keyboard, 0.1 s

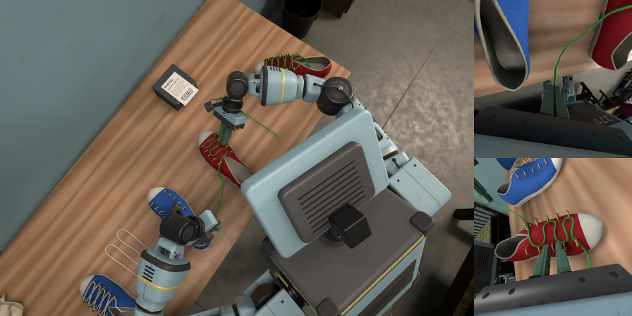R -35 1101 274, -22 69 -69, -64 43 63, 12. L -55 1052 -25, 43 90 0, 73 -35 58, 2. Base. Camera 1175, 1 98 19, 100 -1 0

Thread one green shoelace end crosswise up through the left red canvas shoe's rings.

R> d1 r5 w6 i1 z12 L> d11 f16 w9 k1 e2 x1
